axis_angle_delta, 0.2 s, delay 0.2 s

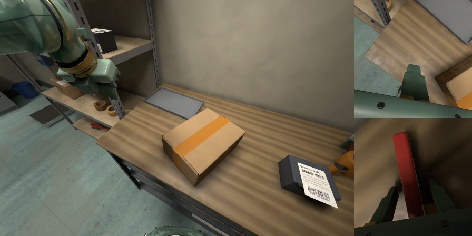R 474 -780 20, 25 -34 -91, -79 -61 1, 54. L 457 222 287, 42 0 -91, 0 -100 0, 0. Base. Head 3 45. Camera 154 4 498, 71 4 -71, 5 -100 0

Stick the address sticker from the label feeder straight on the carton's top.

right position: 0.1 -0.1 0.8; rotation: -0.99 -0.15 -0.03 0.5; gripper: 6.0
left position: 0.0 0.0 0.0
base: 0.0 0.0 0.0
